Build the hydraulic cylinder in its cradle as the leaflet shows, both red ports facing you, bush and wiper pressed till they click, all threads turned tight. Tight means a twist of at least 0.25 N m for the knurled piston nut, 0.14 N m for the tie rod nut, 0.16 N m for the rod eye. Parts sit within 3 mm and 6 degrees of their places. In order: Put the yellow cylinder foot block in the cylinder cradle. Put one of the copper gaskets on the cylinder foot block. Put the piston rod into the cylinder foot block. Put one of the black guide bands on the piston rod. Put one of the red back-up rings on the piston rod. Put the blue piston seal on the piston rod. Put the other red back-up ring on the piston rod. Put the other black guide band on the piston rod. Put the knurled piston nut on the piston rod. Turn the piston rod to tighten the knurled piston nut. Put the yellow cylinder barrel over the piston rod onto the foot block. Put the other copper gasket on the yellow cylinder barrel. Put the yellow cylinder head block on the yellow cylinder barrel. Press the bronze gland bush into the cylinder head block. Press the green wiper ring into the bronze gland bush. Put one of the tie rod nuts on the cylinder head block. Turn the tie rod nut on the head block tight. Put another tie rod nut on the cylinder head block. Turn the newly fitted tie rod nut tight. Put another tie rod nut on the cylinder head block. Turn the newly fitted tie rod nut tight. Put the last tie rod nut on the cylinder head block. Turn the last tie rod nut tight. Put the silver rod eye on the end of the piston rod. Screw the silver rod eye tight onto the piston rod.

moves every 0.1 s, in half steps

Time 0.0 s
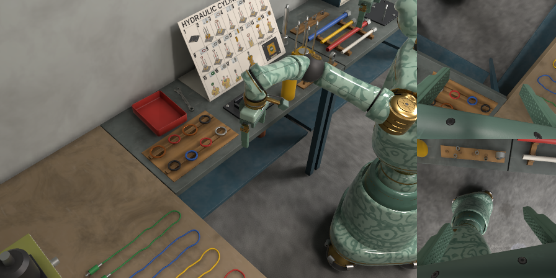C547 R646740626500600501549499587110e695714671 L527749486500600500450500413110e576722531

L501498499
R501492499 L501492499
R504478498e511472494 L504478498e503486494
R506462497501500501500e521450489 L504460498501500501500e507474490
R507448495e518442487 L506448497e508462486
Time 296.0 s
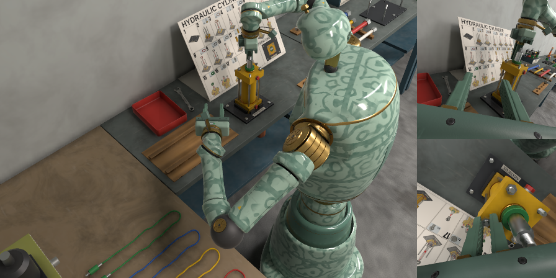C547 R533768600500600501491501400012e597721633 L496757529506503600600501494044e503758402

R501500499500614500500
R503500500500614500500
R503500500500616500500
R503500500500616500500
R501500499499616501500
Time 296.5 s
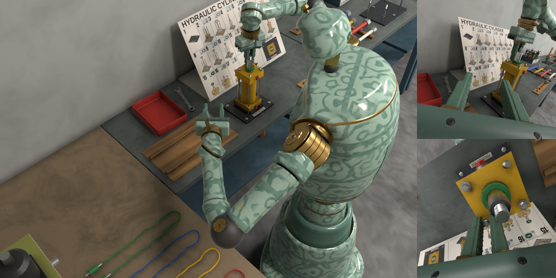C547 R533768600499600501408500462012e596726633 L496757529506503600600501494044e503758402

R501500499499616501500
R501500499500614500500
R501500499499614499500
R501500499497614500500
R501500499499616501500
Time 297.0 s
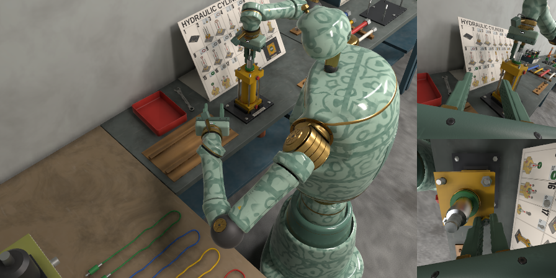C547 R533768600499600501423499564012e595731633 L496757529506503600600501494044e503759402

R501500499500616500500
R501500499500606500500
R500498500500566500500
R500498500500524500510
R500498500499504501505
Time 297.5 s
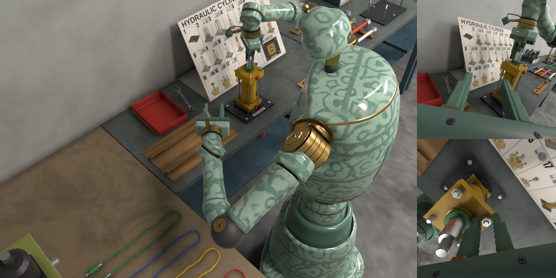C547 R533768600499600501476499597021e594735632 L496757529506503600600501494044e503759402

hold
R501500499
R501500499500492500500
R503500500500452500500
R501498501500408500500
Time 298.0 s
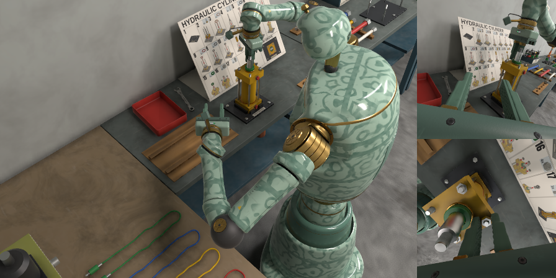C547 R533768600499600500453499588017e595734632 L496757529506503600600501494044e503759402

R500498500500388500500
R500498500501384501500
R501498499501384501500
R501500499501384499500
R500500500501386499500
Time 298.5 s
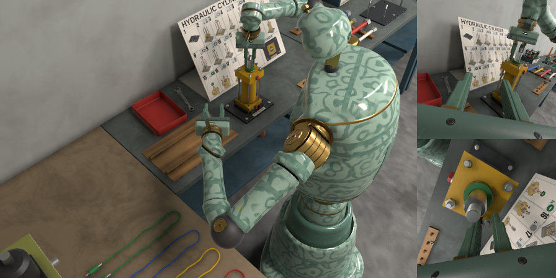C547 R533768599500600501400500499017e596728633 L496757529506503600600501494044e503759402

R500498500500386500500
R501498499499384501500
R501498499500384500500
R500500500501386501500
R500500500501386501500
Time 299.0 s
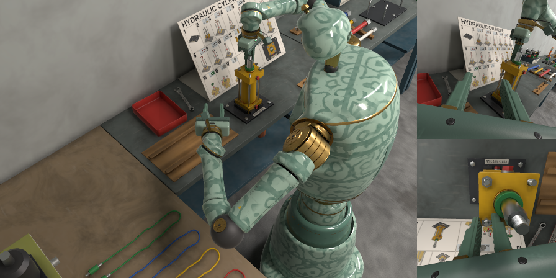C547 R533768599500600501455501411017e596724633 L496757529506503600600501494044e503759402

R501498499500384500500
R501498499500384500500
R500500500500386500500
R500500500500386500500
R500498500500384500500
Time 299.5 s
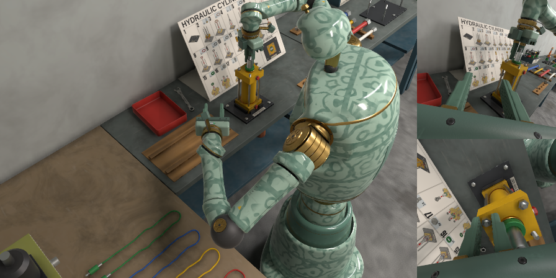C547 R533768599499600501558501419017e597720633 L496757529506503600600501494044e503759402

R501498499500384500500
R501498499500386500500
R501500501500384500500
R500500500500384500500
R500498500500386500500e501482499
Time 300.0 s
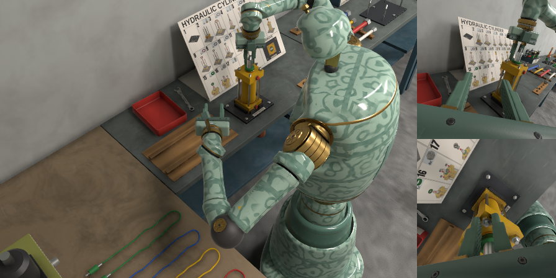C547 R533768600500600501599500514017e597717633 L496757529506503600600501494044e503759402

R501498499500386500500
R501498499500392500500
R501500499500432500500
R500500500500476500500
hold
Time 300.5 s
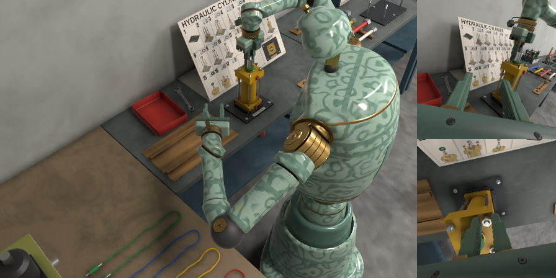C547 R533768599500600500572500570017e598714632 L496757529506503600600501494044e503759402

hold
R500498500500502500483
hold
hold
hold
R501498499500508500500
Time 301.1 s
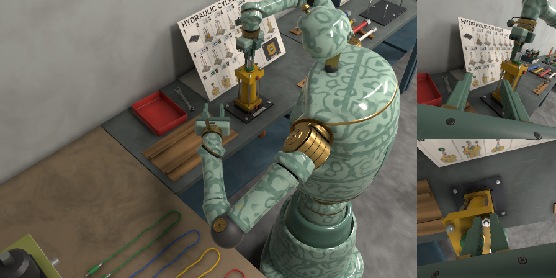C547 R533768600500600500573500569012e598714632 L496757529506503600600501494044e503759402

R501500499500548500500
R501500499500590500500
R501500499500610500500
R501500499500616500500
R501500499500616500500
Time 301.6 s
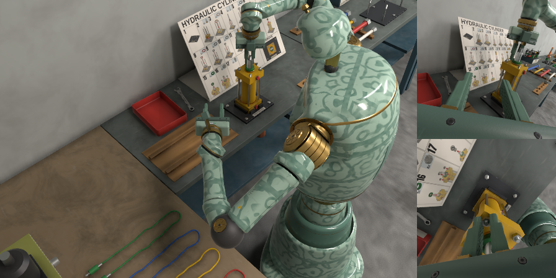C547 R533768600500600501599500487012e597716633 L496757529506503600600501494044e503759402

R501500499500616500500
R501500499500616500500
R501498499499614501500
R501498499499614501500
R501498499500616500500
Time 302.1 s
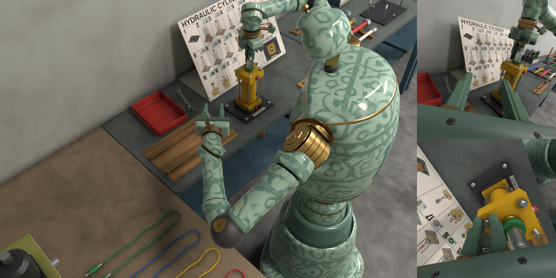C547 R533768600499600501534501406012e597720633 L496757529506503600600501494044e503759402

R501498499500616500500e496504499
R501498499500616500500
R501500499500616500500
R501500499500614500500
R501500499499614501500
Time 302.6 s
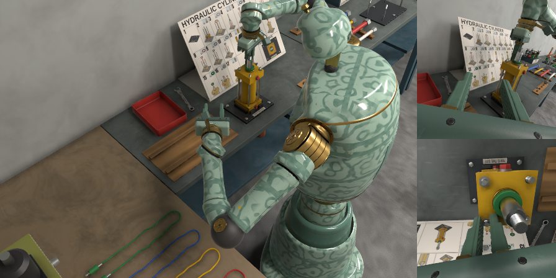C547 R533768600499600501432501426012e597723633 L496757529506503600600501494044e504759402

R501500499499616501500
R503500500499616499500
R501500499499616499500
R501500499500616500500
R501500499500614500500
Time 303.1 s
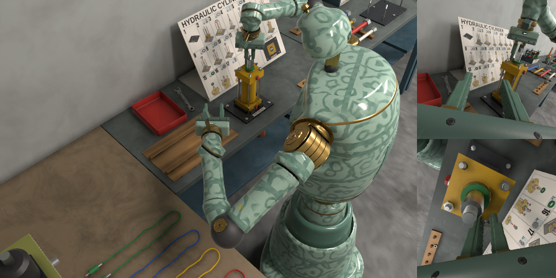C547 R533768599500600501404499526012e596728633 L496757529506503600600501494044e504759402

R501500499499614501500
R503500500499614501500
R503500500499616501500
R503498500499608499500
R500498500499566499500
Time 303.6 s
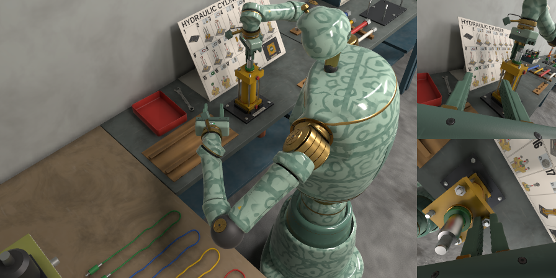C547 R533768599500600501472499596012e595733632 L496757529506503600600501494044e504759402

R500498500500524500510
R501498501500504500505
hold
R503500497
hold
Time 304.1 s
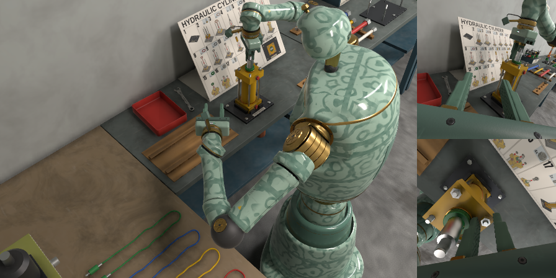C547 R533768600500600501476499597017e595734632 L496757529506503600600501494044e504759402

hold
R500498500500492500500
R500498500500452500500
R500500500500408500500
R500498500500388500500
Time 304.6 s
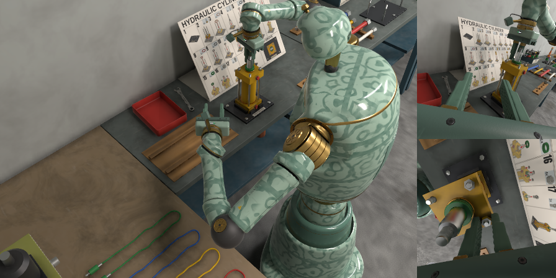C547 R533769600500600501435499576017e595732632 L496757529506503600600501494044e504759402

R501498499500384500500
R501500499499384501500
R500500500499386501500
R500498500501386501500
R501498499501384501500
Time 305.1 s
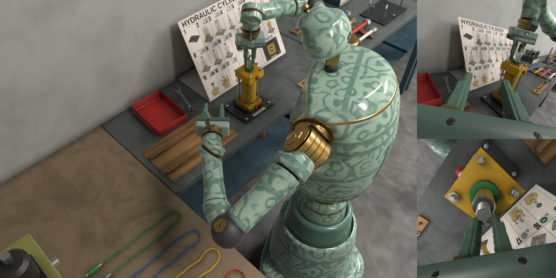C547 R533768599499600501403500477017e596727633 L496757529506503600600501494044e504759402

R501498499500384500500
R500498500500384500500
R500500500501386501500
R503500500501386501500
R500498500500384500500
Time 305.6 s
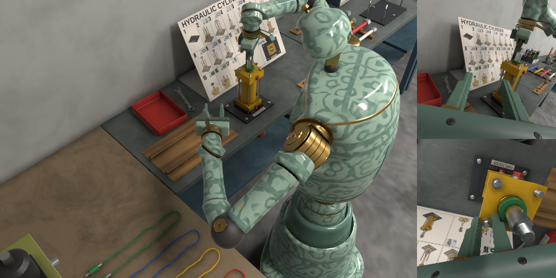C547 R533768599499600501475501403017e597722633 L496757529506503600600501494044e504759402

R500498500500384500500
R500500500500386500500
R501500499500386500500
R501498499500384500500
R501498499500384500500
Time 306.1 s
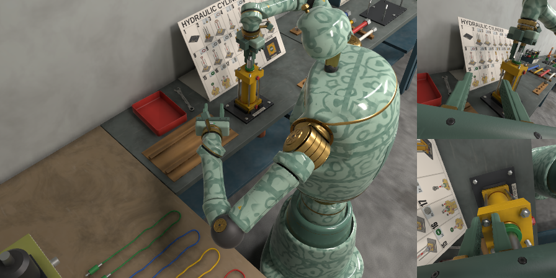C547 R533768599500600501575501433017e597719633 L496757529506503600600501494044e504759402

R500498500501386501500
R500500500500386500500
R501500499500384500500
R500498500500384500500
R500498500500384500500
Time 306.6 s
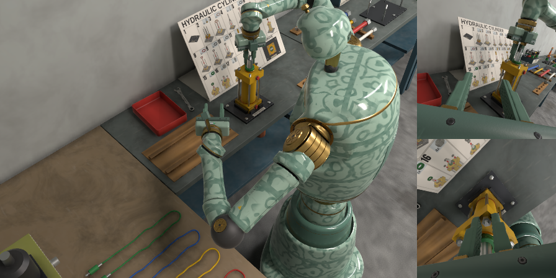C547 R533768599500600501594500535017e598716633 L496757529506503600600501494044e504759402

R500500500500394500500
R503500500500434500500
R501498499500476500500
hold
hold
hold
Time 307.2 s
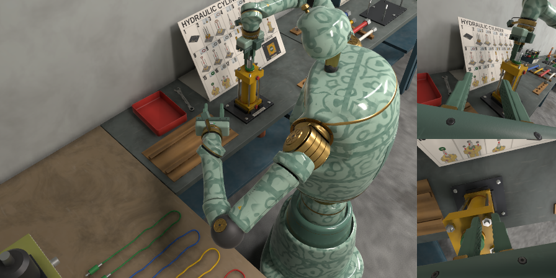C547 R533768599500600500572500570017e598714632 L496757529506503600600501494044e504759402

R501500501500500500483
hold
hold
hold
R501500499500526500500
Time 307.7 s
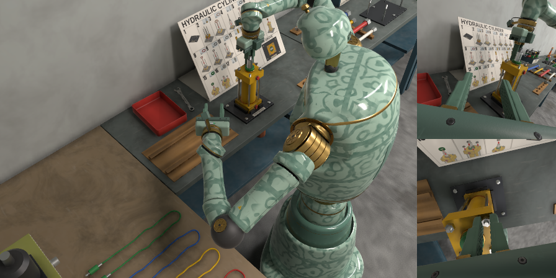C547 R533768600500600500573500568012e598714632 L496757529506503600600501494044e504759402

R501500499500574500500e500498500
R501500499500606500500
R501500499500614500500
R501500499500614500500
R501500499500614500500
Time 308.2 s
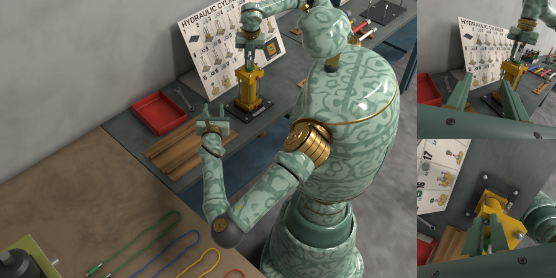C547 R533768600500600501597501476012e598716633 L496757529506503600600501494044e504759402

R501500499500616500500
R501500499500616500500
R501500499499614501500
R501500499499614501500
R501500499500616500500
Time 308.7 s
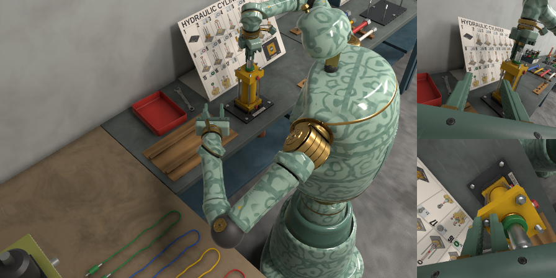C547 R533769600499600501524501403012e597720633 L496757529506503600600501494044e504759402

R501500499499616499500
R501500499499614499500
R501500499500614500500
R501500499500616500500
R501500499500616500500
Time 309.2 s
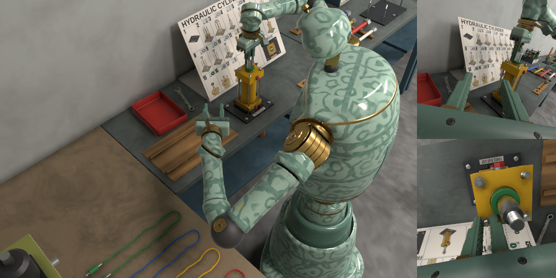C547 R533769600500600501425500434012e596724633 L496757529506503600600501494044e504759402

R501500499500616500500
R501500499499614501500
R501500499499614501500
R503500500500616500500
R501500499500616500500
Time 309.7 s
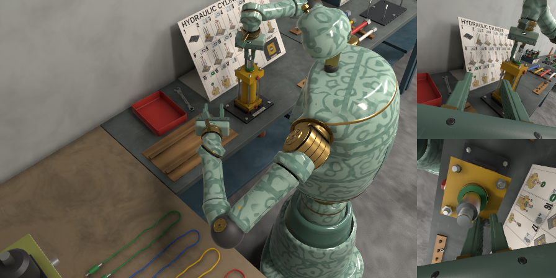C547 R533769599499600501407499537012e596729633 L496757529506503600600501494044e504759402

R501500499499614499500
R501500499497614500500
R503500500499616501500
R501500501500590500500
R501498501500544500500
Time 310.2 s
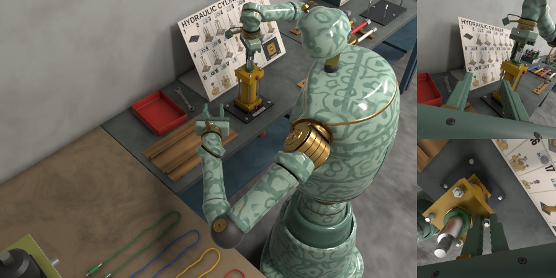C547 R533769599499600501475499597012e595734632 L496757529506503600600501494044e504759402

R500498500500510500510
R500498500500500500505
hold
hold
R501500499500474500500
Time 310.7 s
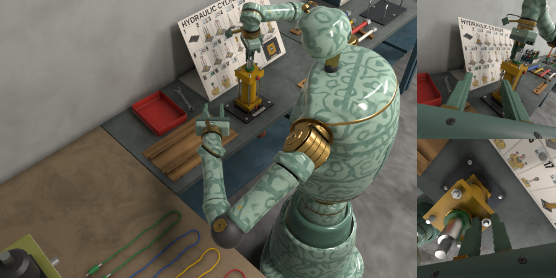C547 R533769599499600501474499596017e594734632 L496757529506503600600501494044e504759402

R503500500500428500500
R503500500500394500500
R500498500500386500500
R500498500500384500500
R500500500500384500500
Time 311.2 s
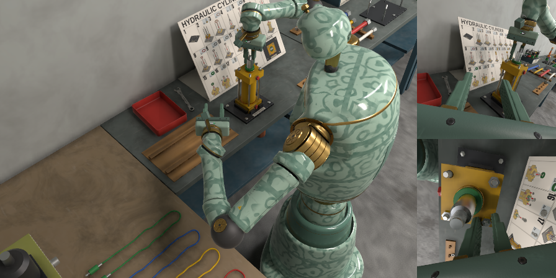C547 R533769600500600500405500531017e596729633 L496757529506503600600501494044e504759402

R501500499500386500500
R501498499501386501500
R500498500501384501500
R500498500500384500500
R501500499500384500500
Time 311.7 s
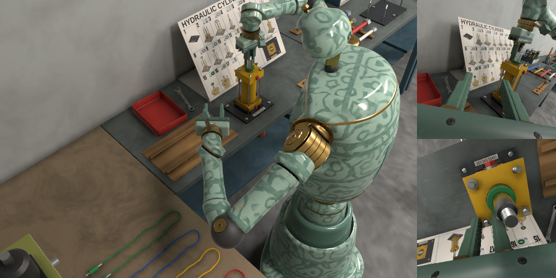C547 R533769599500600501429500430017e596725633 L496757529506503600600501494044e504759402

R500500500500384500500
R500498500500386500500
R501498499500386500500
R503500500500384500500
R501500501500384500500
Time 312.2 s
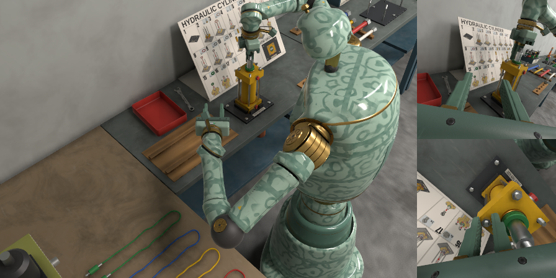C547 R533769600500600501529501404017e597721633 L496757529506503600600501494044e504759402

R500498500500386500500
R500498500500384500500
R501500499499384501500
R501500499499384501500
R501498499501386501500
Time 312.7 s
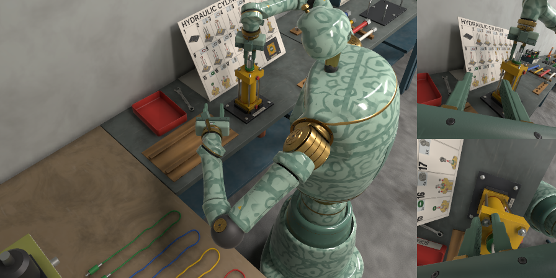C547 R533769599499600500598501482017e598718633 L496757529506503600600501494044e504759402

R500498500501386501500e500478497
R500498500500384500500
R500498500500386500500
R501500499501412499500
R500500500500456500500
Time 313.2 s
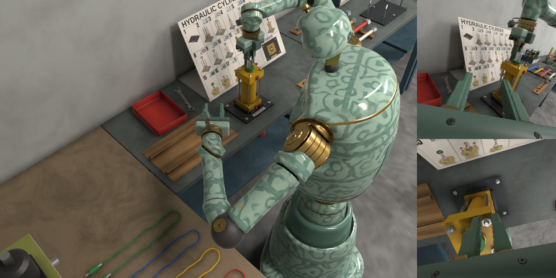C547 R533769599500600501573500568017e598713632 L496757529506503600600501494044e504759402

R500500500500488500500
hold
hold
R501498499500502500483
hold
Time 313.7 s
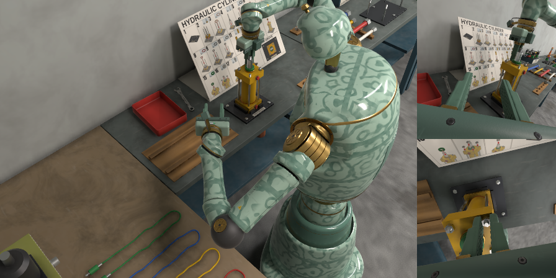C547 R533769600500600501572500569012e598713632 L496757529506503600600501494044e504759402

hold
hold
R501498499500524500500
R501498499500570500500
R501500499500602500500
R501500499500612500500
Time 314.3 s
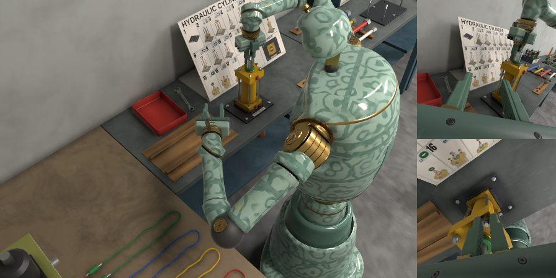C547 R533769600500600501595500531012e598715633 L496757529506503600600501494044e504759402

R501500499500612500500
R501500499500612500500
R501500499499612501500
R501498499499612501500
R501498499500612500500
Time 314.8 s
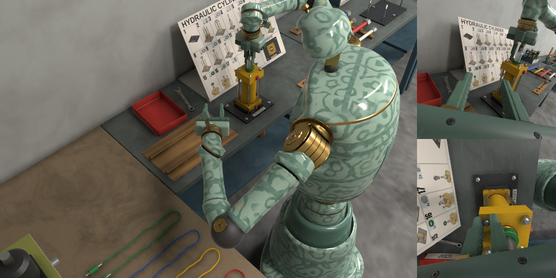C547 R533769600499600501573501432012e597718633 L496757529506503600600501494044e504759402

R501498499500612500500
R501498499500614500500
R501498499499614501500
R501498499499612501500
R501498499500612500500
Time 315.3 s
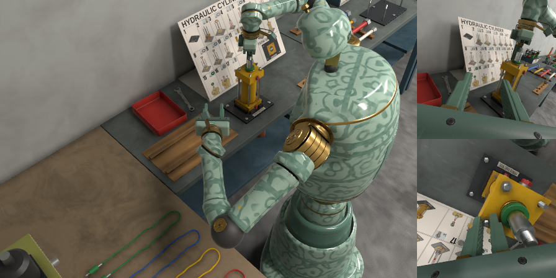C547 R533769600499600501476501403012e597722633 L496757529506503600600501494044e504759402

R501498499499612499500
R501498499499612499500
R501498499500612500500
R501498499500612500500e501508501
R503498500500612500500
